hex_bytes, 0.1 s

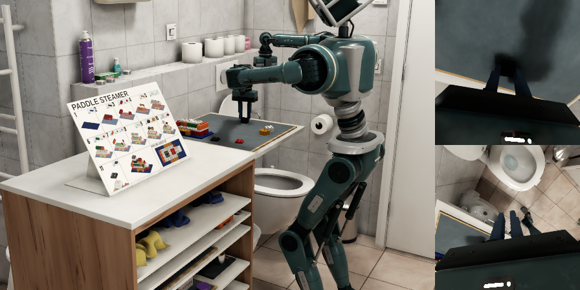R 238 472 2572, 1 100 0, 96 -1 27, 12. L 125 590 2318, 1 100 0, -91 1 41, 29. Base. Camera 1506, 0 30 95, 100 0 0

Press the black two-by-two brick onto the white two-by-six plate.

800800800800800800E32800800800800800800BD0800800800
